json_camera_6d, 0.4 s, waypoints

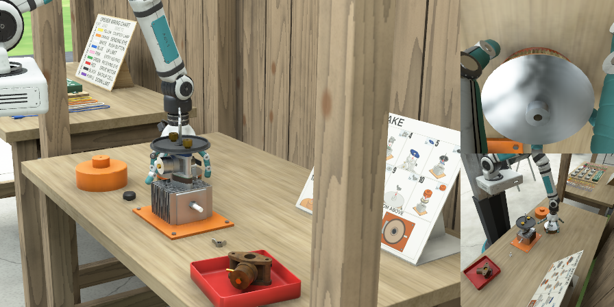R -142 61 2030, 0 96 28, 93 10 -35, 144, tips 0 -80 147, 113 -36 129, 47 64 146, -47 64 147, -113 -37 129. Base. Camera 1395, 0 -96 -28
{"arm": {"position": [-0.142, 0.061, 2.030], "rotation": [0.361, -0.262, 0.895, 0.933, 0.103, -0.346], "gripper": 0.144, "thumb": [0.000, -0.080, 0.147], "index": [0.113, -0.036, 0.129], "middle": [0.047, 0.064, 0.146], "ring": [-0.047, 0.064, 0.147], "little": [-0.113, -0.037, 0.129]}, "base": [0.000, 0.000, 0.000]}

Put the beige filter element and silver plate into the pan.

{"arm": {"position": [-0.142, 0.061, 2.030], "rotation": [0.360, -0.263, 0.895, 0.933, 0.102, -0.346], "gripper": 0.134, "thumb": [0.000, -0.075, 0.146], "index": [0.113, -0.036, 0.129], "middle": [0.043, 0.060, 0.146], "ring": [-0.044, 0.061, 0.147], "little": [-0.114, -0.036, 0.128]}, "base": [0.000, 0.000, 0.000]}
